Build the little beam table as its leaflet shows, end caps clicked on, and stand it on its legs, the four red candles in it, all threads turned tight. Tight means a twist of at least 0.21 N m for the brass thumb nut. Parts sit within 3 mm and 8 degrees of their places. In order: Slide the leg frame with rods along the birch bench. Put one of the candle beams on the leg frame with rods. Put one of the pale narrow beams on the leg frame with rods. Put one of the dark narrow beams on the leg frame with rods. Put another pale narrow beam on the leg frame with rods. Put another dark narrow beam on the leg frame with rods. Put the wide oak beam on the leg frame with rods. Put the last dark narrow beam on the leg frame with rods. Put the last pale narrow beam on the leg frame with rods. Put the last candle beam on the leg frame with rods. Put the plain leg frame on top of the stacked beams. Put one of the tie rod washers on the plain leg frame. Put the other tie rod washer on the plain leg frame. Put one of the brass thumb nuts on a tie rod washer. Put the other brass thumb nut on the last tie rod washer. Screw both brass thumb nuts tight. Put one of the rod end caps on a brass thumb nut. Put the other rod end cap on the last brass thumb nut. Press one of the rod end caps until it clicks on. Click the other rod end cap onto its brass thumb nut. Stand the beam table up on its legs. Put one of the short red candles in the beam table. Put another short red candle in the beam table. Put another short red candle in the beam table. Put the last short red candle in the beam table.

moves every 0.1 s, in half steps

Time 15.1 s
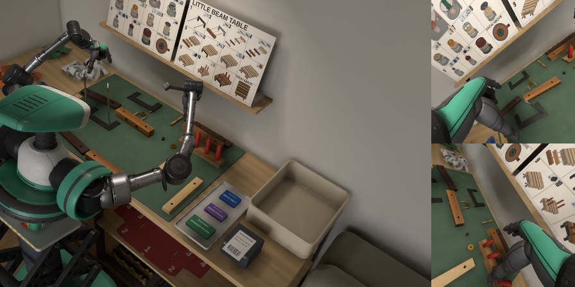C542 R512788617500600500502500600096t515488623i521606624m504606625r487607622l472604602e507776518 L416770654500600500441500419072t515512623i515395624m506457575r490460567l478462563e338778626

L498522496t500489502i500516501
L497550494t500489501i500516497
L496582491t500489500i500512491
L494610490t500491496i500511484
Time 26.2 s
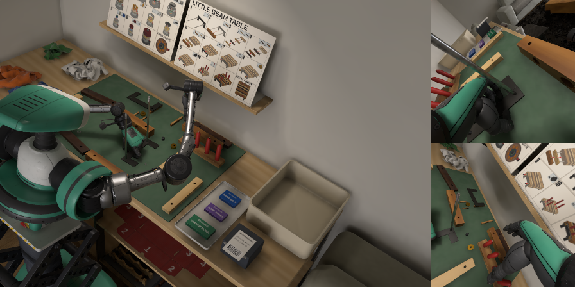C542 R512788617500600500502500600096t515488623i521606624m504606625r487607622l472604602e507776518 L456854608500600500423500564019t519478608i517434609m506455563r490457556l478458551e357812621

Lt498511499i499490499m500502507l500501503
Lt497510499m500501508r500502507l501502506
Lt496507498m500500507
L499498502m500500505r500499503l500500503
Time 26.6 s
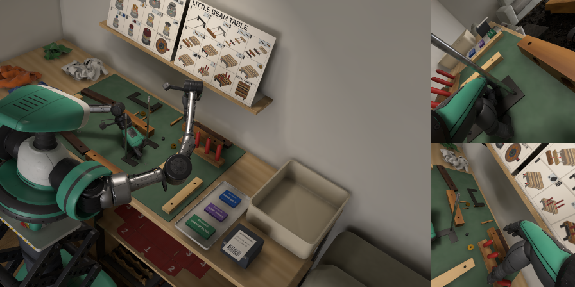C542 R512788617500600500502500600096t515488623i521606624m504606625r487607622l472604602e507776518 L456854608500600500423500564031t516486608i516424608m506456572r490459563l479460557e357812621

L499494502t497502498r500500502l500500502
L499486502t499501498r500500502l501501502
L500476500t502497499m500500501l501501502
L501472498t502496499
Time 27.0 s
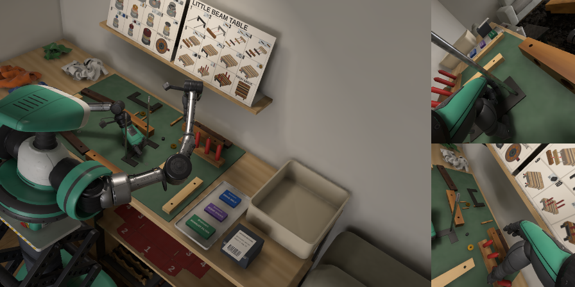C542 R512788617500600500502500600096t515488623i521606624m504606625r487607622l472604602e507776518 L456851608500600500423500564030t515485607i516424608m506457574r490459565l479461559e357811622

L501478498t502496499r500501501l500500501e501486505
L499488497
hold
L500498500
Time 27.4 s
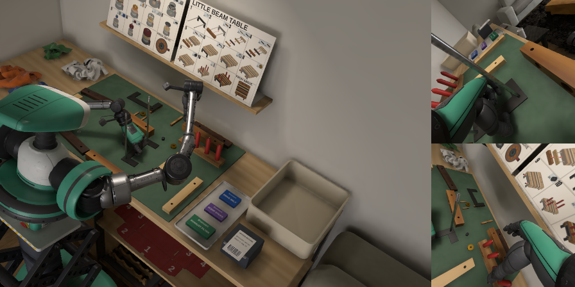C542 R512788617500600500502500600096t515488623i521606624m504606625r487607622l472604602e507776518 L456849608500600500423500564027t516482606i516424608m506457574r490460566l479461560e357810622

hold
L500498500
R500498500 L497498501
R500490500 L493492508
R498478499 L489482519
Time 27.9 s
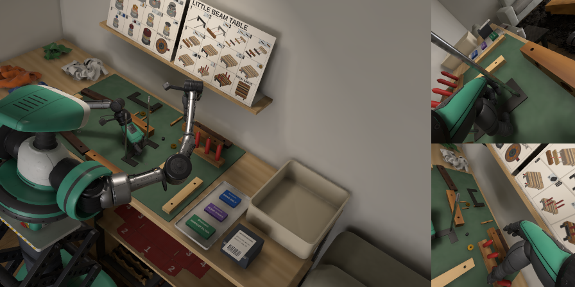C542 R512788617500600500502500600096t515488623i521606624m504606625r487607622l472604602e507776519 L456848608500600500423500564027t516482606i516424608m506457574r490460566l479461560e356809623

R498462499 L476462537
R498452499 L461446551
R498458499 L443434557
R500472500 L430428556
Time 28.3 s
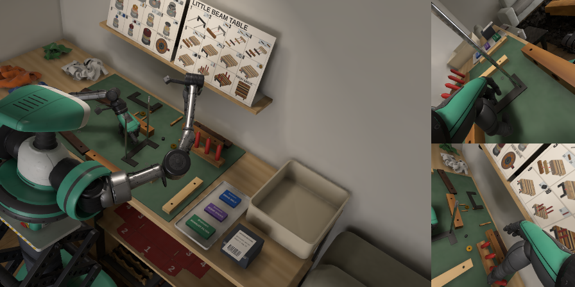C542 R512780617500600500502500600096t515488623i521606624m504606625r487607622l472604602e505772521 L449839617501600500423500564027t516482606i516424608m506457574r490460566l479461560e351805624

R500486500 L419434547499500502500
L414444535
L420460522e434476498
L430472512e440478495
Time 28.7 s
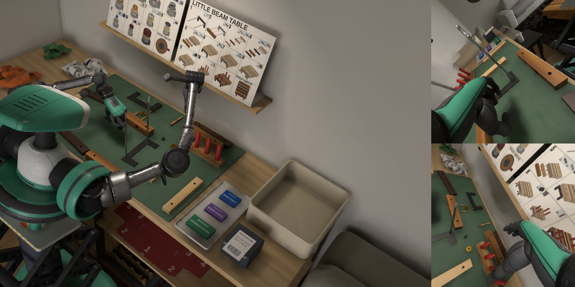C542 R512778617500600500502500600096t515488623i521606624m504606625r487607622l472604602e505771521 L433827625501600500423500563027t516482606i516424608m506457574r490460566l479461560e338800624

L450486505
L468490502
hold
L495498501
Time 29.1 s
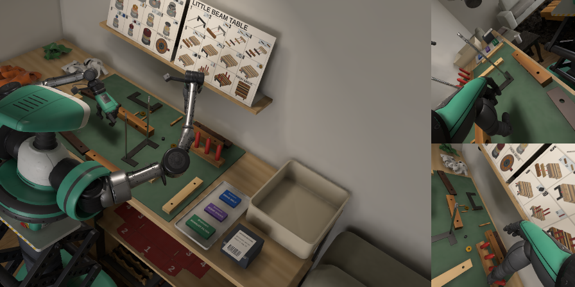C542 R512778617500600500502500600096t515488623i521606624m504606625r487607622l472604602e505771521 L425825626500600500423500563027t516482606i516424608m506457574r490460566l479461560e331798623

L500500500
hold
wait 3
R499498502
R499496502
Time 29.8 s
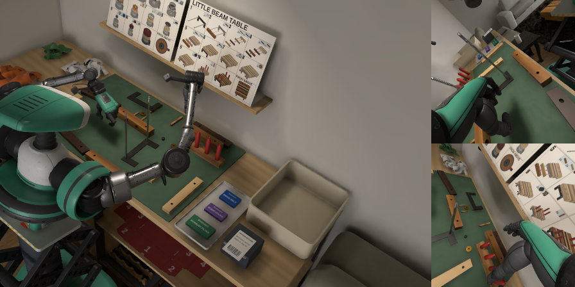C542 R512778617500600500502500600096t515488623i521606624m504606625r487607622l472604602e505771521 L425825626500600500423500564027t516482606i516424608m506457574r490460566l479461560e331798623

hold
hold
hold
B499499504
R500500500 B496496515
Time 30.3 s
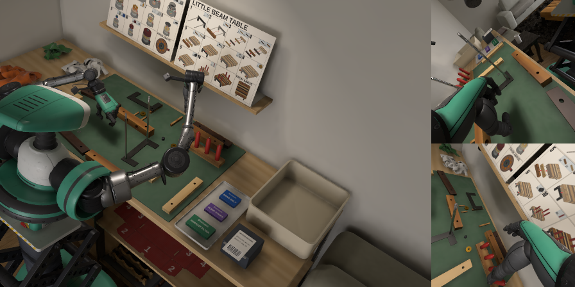C542 R512778618500600500502500600096t515488623i521606624m504606625r487607622l472604602e505771522 L425825626500600500423500563027t516482606i516424608m506457574r490460566l479461560e331798623

B492491532
B487486548
B484482561
B481480570
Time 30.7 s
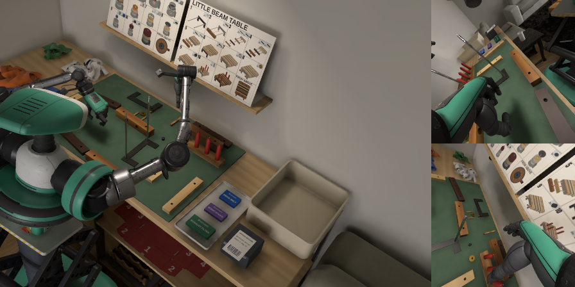C542 R500778627500600500490500599096t515488623i521606624m504606625r487607622l472604602e504771530 L413825624500600500416500554027t516482606i516424608m506457574r490460566l479461560e320798610

B478479574
B477481572
B480482567
B483485558
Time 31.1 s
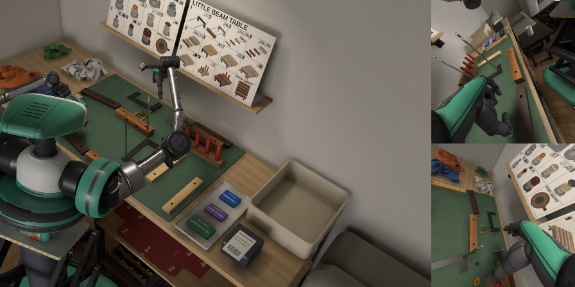C542 R477778637500600499470501595096t515488623i521606624m504606625r487607622l472604602e502771540 L392825616500600499406500535027t516482606i516424608m506457574r490460566l479461560e302798582

R496496486502500501500 B487489544
B491495526
R503506502 B496503506
hold
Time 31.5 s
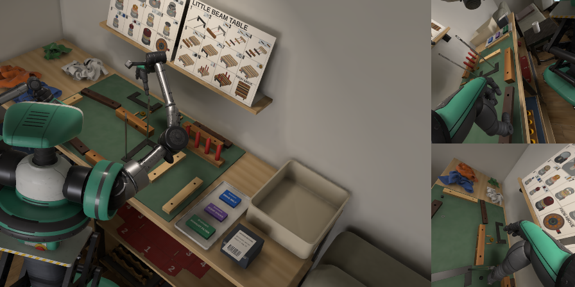C542 R463776638500600501457499590096t515488623i521606624m504606625r487607622l472604602e501771549 L382824607500600501403500523027t516482606i516424608m506457574r490460566l479461560e298798564

hold
hold
hold
hold
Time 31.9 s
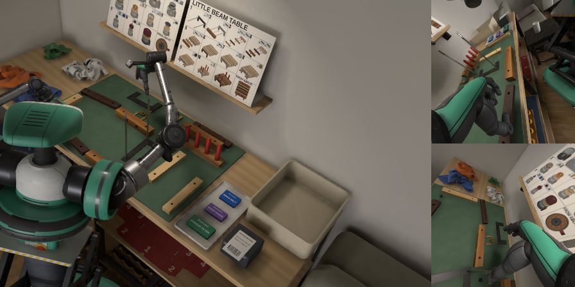C542 R463778641500600500458500591096t515488623i521606624m504606625r487607622l472604602e499771550 L382826610500600499403500523027t516482606i516424608m506457574r490460566l479461560e299798566

hold
hold
hold
hold
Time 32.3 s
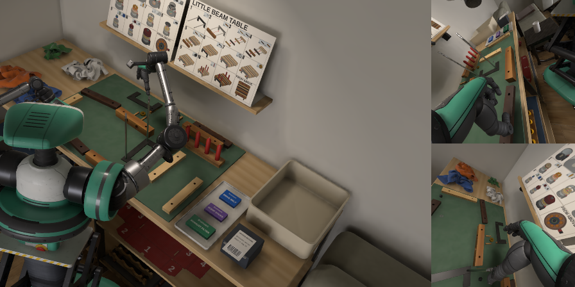C542 R464778640500600500458500591096t515488623i521606624m504606625r487607622l472604602e499771550 L383825610500600499403500524027t516482606i516424608m506457574r490460566l479461560e299798566

R500496493 B500500500
R496502484t500506501i500494501m500494500r500494500l500496502
R489510472t500511501i500489501m500488500r500488500l500491504
R470520452t500511501i500488501m500488500r500488500l500492504
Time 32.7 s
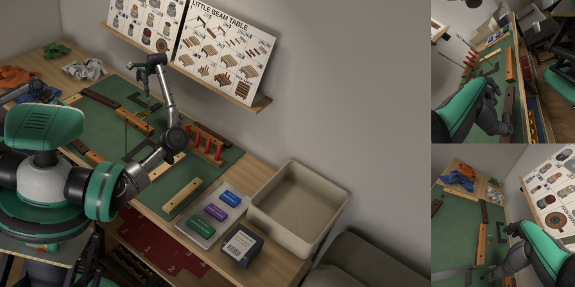C542 R463779637500600501458499591092t515493624i521599625m504601625r488601622l472600604e501772549 L383825609500600500403500523027t516482606i516424608m506457574r490460566l479461560e299798566

R443530439t500512500i500488500m500488500r500488500
R434536424498508499500t500512500i500488500m500488500r500488500l501495503
R424542420496518500500t500512500i500489500m500488500r500488500l501490503
R414550426492532498500t500511500i500496500m500497500r500494500l500490502 L502498497
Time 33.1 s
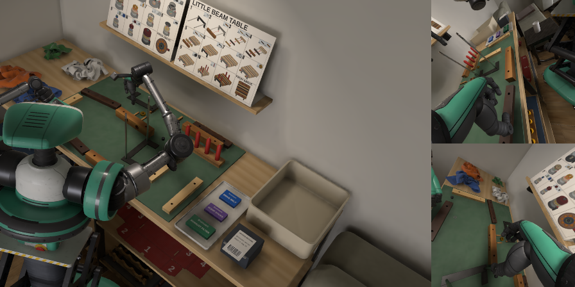C542 R451786624500600500463501593062t515508624i521584626m504585625r488585622l473592608e506777545 L383825609500600500403500524027t516482606i516424608m506457574r490460566l479461560e299798566

R409554434488546497500t500501500i500499500m500499500r500499500l500497501e485496514
R411562438485558498500t500503500i500498500m500498500r500499500l499500499e471490525
R421566437484566500500t501516498i500490499m500493499l499500499
R435576434486568501500t500501500i500498500m500498500l499504499
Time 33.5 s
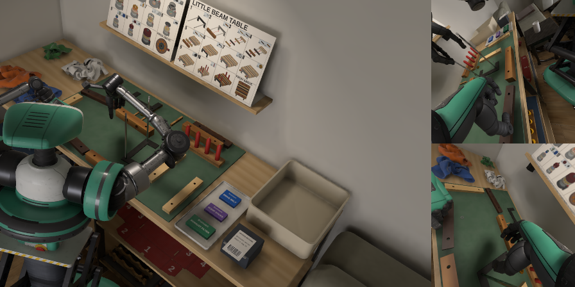C542 R434798611500600491499509600051t515515624i521580625m504582625r488583622l473583611e502776549 L383825610500600500403500524027t516482606i516424608m506457574r490460566l479461560e299798566

R450582431485568502500i500501500m500499500l499502499
R468590428486562504500m500502500e483502513
R485592426486556504500l500500499e501484498
R505590424489546503500l500502499e516496489
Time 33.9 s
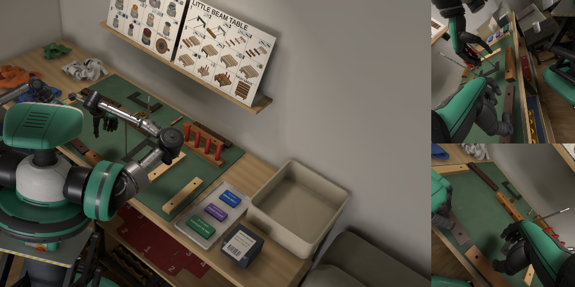C542 R426816597492598483540519590053t515513624i521581625m504581625r488582622l472585610e498777552 L383825610500600500403500524027t516482606i516424608m506457574r490460566l479461560e299799566

R518584427491538504500t500499500l500500499e523524485
R524574440495526504500l500499500e527534481
R523560453496518502500e526528480
R518540466497510501500l500499500
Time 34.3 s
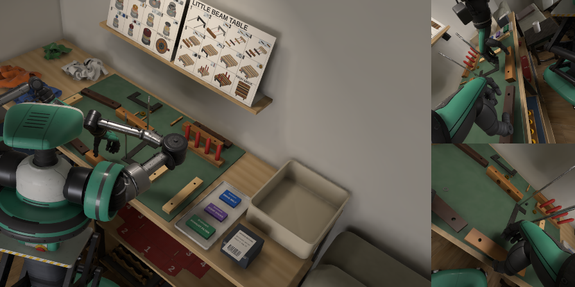C542 R430831585486597481557523579054t515513624i521581625m504582625r488582622l472585609e503782548 L383825609500600500403500524027t516482606i516424608m506457574r490460566l479461560e299799566

R512522477
R504510489
R502502497
hold
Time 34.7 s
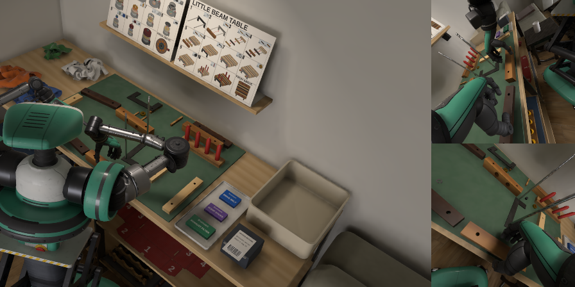C542 R431834582486597481558524578054t515512624i521581625m504582625r488582622l472584609e505783547 L383825609500600500403500524027t516482606i516424608m506457574r490460566l479461560e299798566

hold
hold
R502510501499500502500
R504522505
R504532505
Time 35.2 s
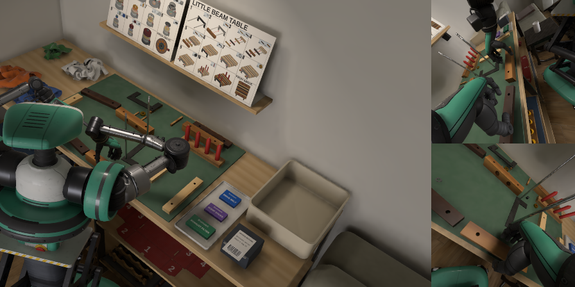C542 R432836582485597480558525577054t515512624i521581625m504582625r488582622l472584609e505784546 L383825609500600500403500524027t516482606i516424608m506457574r490460566l479461560e299798566

R502536501
R498538499
R499534497
R500526500
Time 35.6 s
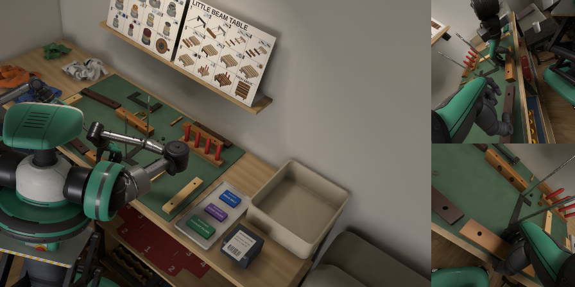C542 R432843582485597480558525577054t515512624i521581625m504582625r488582622l472584609e505788546 L383825609500600500403500524027t516482606i516424608m506457574r490460566l479461560e299798566

R501516498
R500508500
hold
hold
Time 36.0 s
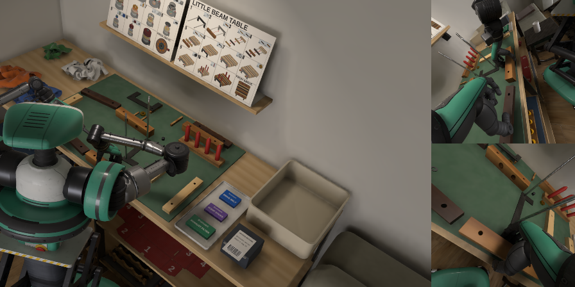C542 R432846582485597480558525578054t515512624i521581625m504582625r488582622l472584609e505789546 L383825609500600500403500524027t516482606i516424608m506457574r490460566l479461560e299798566

Rt500503500i500497500m500498500r500497500l500497500
Rt500508500i500492500m500492500r500492500l500492500
Rt500512500i500488500m500489500r500488500l500488500
Rt500511500i500489500m500489500r500489500l500489500
Rt500503499i500498499m500501500r500496500l500497500
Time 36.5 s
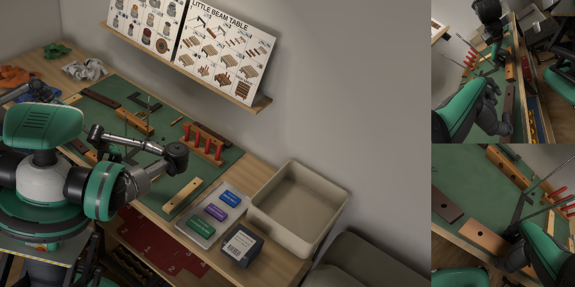C542 R432846582485597480558525577037t515521625i521572626m504573625r488572622l472572609e505789546 L383825609500600500403500524027t516482606i516424608m506457574r490460566l479461560e299798566

Rt501515496i500494498m500500499r500497499
Rt503532489i499486496m500497498r500499499
Rt504539485i499481494m500492497r500496499
R501498498t503535486i499480494r500494499
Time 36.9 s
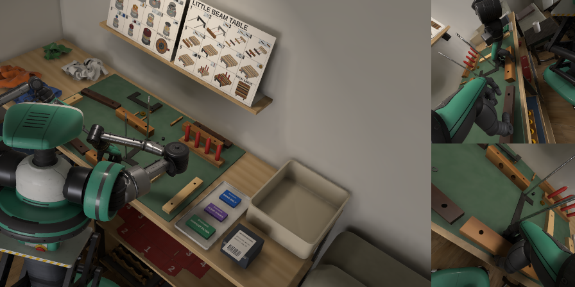C542 R432846582485597480558524578034t516525623i521573625m504573624r487573622l472573609e505789546 L383825609500600500403500524027t516482606i516424608m506457574r490460566l479461560e299798566

R501492498t504537486i500475493m500488497r501493498l500496500
R500484500
R500468500t503536485r501493498
R498456499t502535486i499476493r500494499e501474503
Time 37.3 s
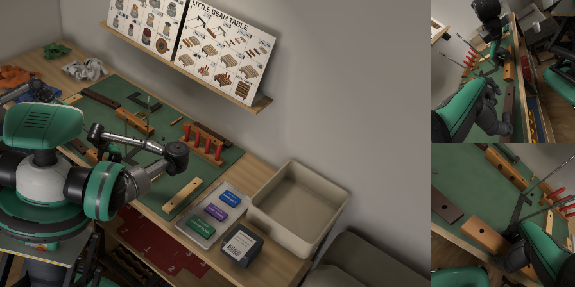C542 R432843582485597480558525577033t517525624i521573625m504572625r488571621l472569609e505788546 L383825609500600500403500524027t516482606i516424608m506457574r490460566l479461560e299798566

R499448497t501532488i499477493m501490497r500495499
R500448500t500530489i499479494m501491497
R500458500500498500500t500528490
R500474500t500527491i499480495m500492498
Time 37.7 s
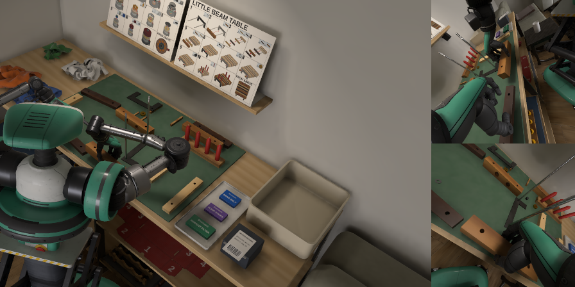C542 R432834583485597480558524578033t517525624i521573625m504572625r488571621l472569609e506783546 L383825609500600500403500524027t516482606i516424608m506457574r490460566l479461560e299798566

R501488498
R501494498t499526491i500481495r500496499
hold
Rt499525492i500482495
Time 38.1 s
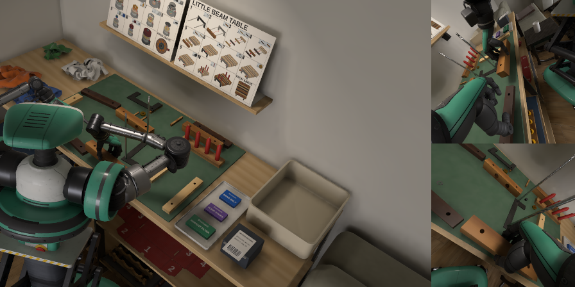C542 R432832582485597480558525578033t516524624i521573626m504572625r487571621l472569609e506783546 L383825609500600500403500524027t516482606i516424608m506457574r490460566l479461560e299799566

hold
R501492494
R505484484
R511460469e514468485
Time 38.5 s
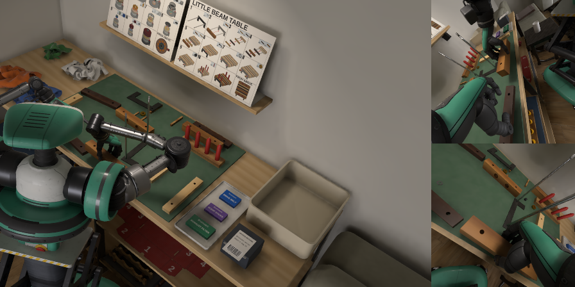C542 R432831581485597480558525578033t515524624i521572625m504572625r487571621l472569609e506782546 L383825609500600500403500524027t516482606i516424608m506457574r490460566l479461560e299799566

R520432458e522434471
R526404460501488498500t500527491e528414456
R527384470501468498500e531430448
R526374487501444498500e532454447
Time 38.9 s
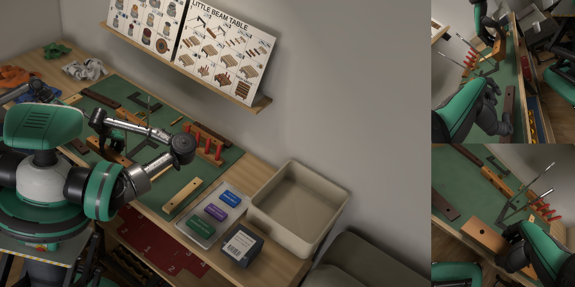C542 R437814574487597480551524583033t515524624i521572625m504572625r487571621l472569609e511769538 L383825609500600500403500524027t516482606i516424608m506457574r490460566l479461560e299799566

R526372506499428497500e529474455
R526376522502420497500e520480463
R526386534504416498500e512488477
R524398546504414498500e504496493
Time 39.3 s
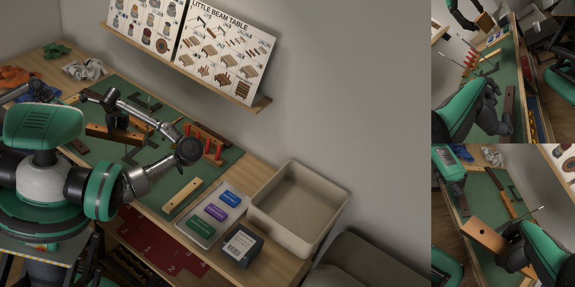C542 R443790577500598478503522598033t515524624i521572625m504572625r487571621l472569609e516765530 L383825609500600500403500524027t516482606i516424608m506457574r490460566l479461560e299799566

R523408560503414499500e491496511
R524424570503414499500e485498521
R525440580504416500500
R525460591506422501500
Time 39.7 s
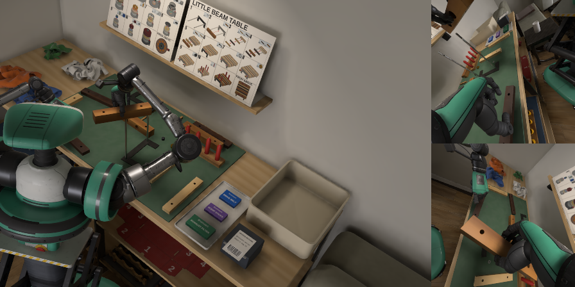C542 R448775591512598484448520583033t515524624i521572625m504572625r487571621l472569609e513764534 L383825609500600500403500524027t516482606i516424608m506457574r490460566l479461560e299799566

R523482599504428500500
R521502598504442500500
R517516589504456500500
R513520568503472499500
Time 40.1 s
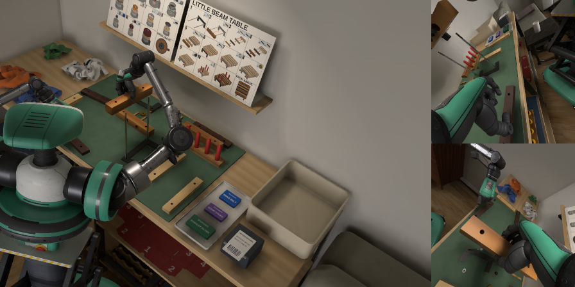C542 R452774611516598492419518556033t515524624i521572625m504572625r487571621l472569609e504766545 L383825609500600500403500524027t516482606i516424608m506457574r490460566l479461560e299799566

R509516545503484499500
R506510522503492499500
R500504507
hold
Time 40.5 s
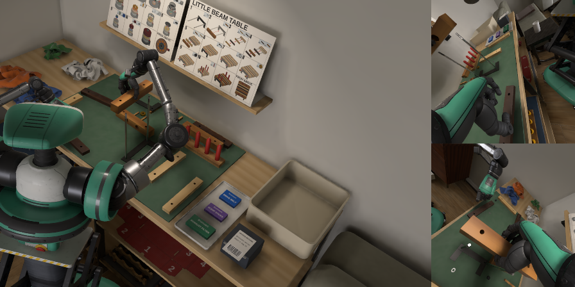C542 R454777618516598494415517549033t515524624i521572625m504572625r487571621l472569609e501767548 L383825609500600500403500524027t516482606i516424608m506457574r490460566l479461560e299799566

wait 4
R499496497
Ri499482495m501491497r501496499
R499496497
hold
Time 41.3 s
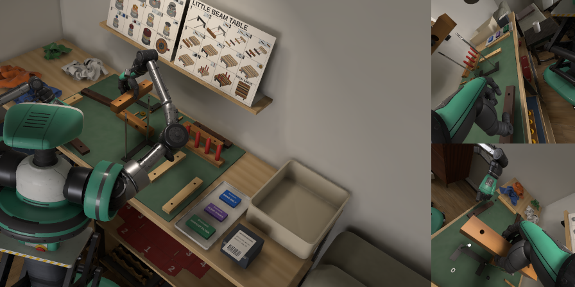C542 R454777617517598494415517549033t515524624i520572625m504572625r488571621l472569609e501767548 L383825609500600500403500524027t516482606i516424608m506457574r490460566l479461560e299799566

hold
R506496494
R512496491
R520498486e515500486
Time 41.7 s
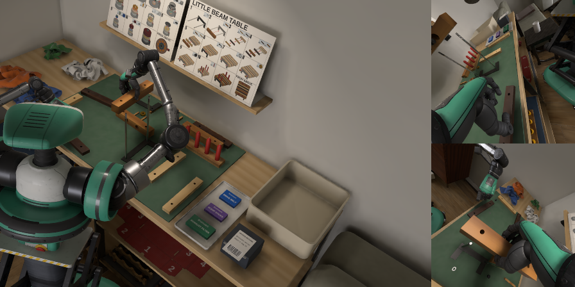C542 R455777616517598494415517550033t515524624i520572625m504572625r488571621l472569609e502767547 L383825609500600500403500524027t516482606i516424608m506457574r490460566l479461560e299799566

R523500485500502500500e518502485
R523500485e518502485
R519506488e515508490
R511500493e511500490 Le500496500
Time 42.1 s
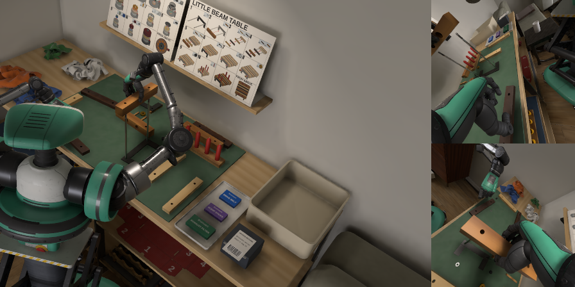C542 R459777614516598494415517550033t515524624i520572625m504572625r488571621l472569609e505768544 L383825609500600500403500524027t516482606i516424608m506457574r490460566l479461560e299799566

R506506494
R501506494
R500516496
R500516500
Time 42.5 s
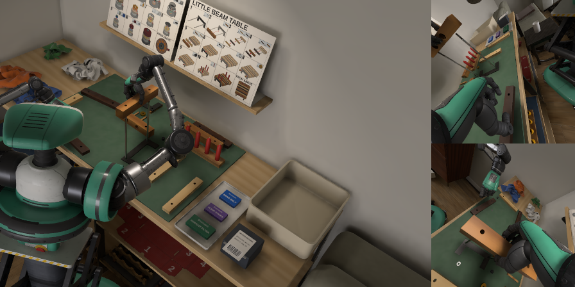C542 R460780613517598494415517550033t515524624i520572625m504572625r488571621l472569609e507769543 L383825609500600500403500524027t516482606i516424608m506457574r490460566l479461560e299798566

R499516502
R500508500
hold
hold
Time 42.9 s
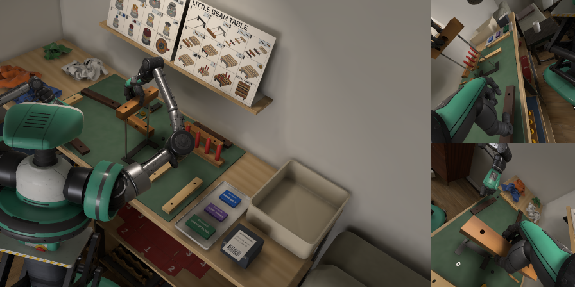C542 R460782614517598494415517550033t515524624i520572625m504572625r488571621l472569609e507770543 L383825609500600500403500524027t516482606i516424608m506457574r490460566l479461560e299798566

R499498497
hold
hold
R498502499
R498510499
